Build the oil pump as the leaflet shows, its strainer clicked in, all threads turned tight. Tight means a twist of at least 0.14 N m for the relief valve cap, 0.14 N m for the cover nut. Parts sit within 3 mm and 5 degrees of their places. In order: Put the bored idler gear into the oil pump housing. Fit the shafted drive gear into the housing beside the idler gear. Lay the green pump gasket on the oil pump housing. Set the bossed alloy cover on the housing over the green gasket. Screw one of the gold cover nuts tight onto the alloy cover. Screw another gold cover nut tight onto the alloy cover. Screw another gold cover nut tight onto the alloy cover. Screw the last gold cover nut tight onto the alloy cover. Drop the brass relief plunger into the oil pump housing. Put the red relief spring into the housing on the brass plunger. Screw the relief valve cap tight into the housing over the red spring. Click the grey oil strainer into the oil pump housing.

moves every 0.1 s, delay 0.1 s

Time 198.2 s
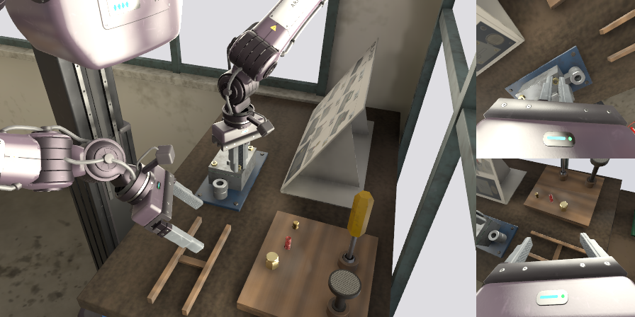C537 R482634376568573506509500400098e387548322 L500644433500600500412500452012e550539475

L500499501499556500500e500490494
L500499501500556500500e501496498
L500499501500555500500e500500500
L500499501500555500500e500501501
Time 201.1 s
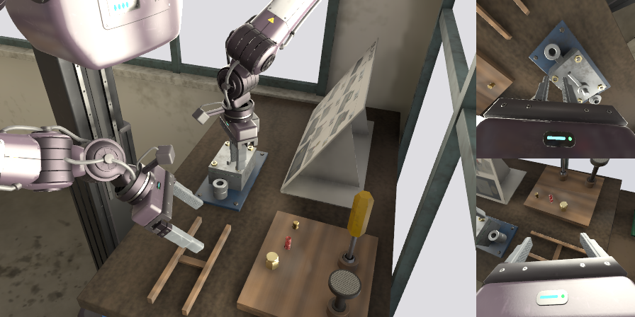C537 R482634376568573506509500400098e387548322 L500640433500600500462500593025e550534472

L500482501
L500487501
L500494501
hold
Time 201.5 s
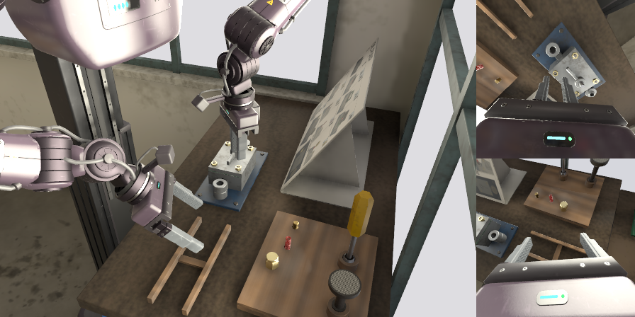C537 R482634376568573506509500400098e387548322 L500634433500600500462500593025e551529474

hold
L499500501 B503503500
B511511500
B522521500
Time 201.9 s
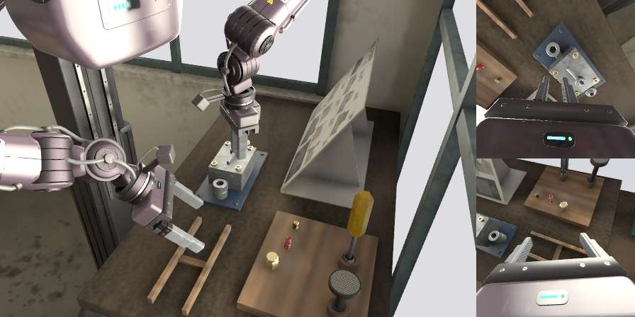C537 R483634376568573506509500400098e388548322 L501634433500600500462500593025e551529474

B531530500
B537536501
B539538501
B535535500
